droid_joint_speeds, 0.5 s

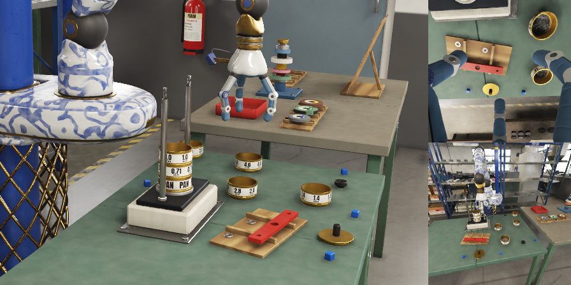R joints 16 27 10 105 -6 49 -61, 501 -65 996, -1 0 -100, 54 84 -1, 94, tips 0 -55 147, 48 28 147, -48 28 147. Torso joints 590. Base. Camera 903 -1625 1384, -28 92 -28, 95 30 4

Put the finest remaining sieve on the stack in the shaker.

[-0.36, 0.54, -0.02, -0.46, -0.09, -0.08, 0.33, 0.33, 0.000, 0.000, 0.000, 0.000, 0.000, 0.000, 0.000, 0.000, 0.000, 0.000, 0.000, 0.000, 0.000]
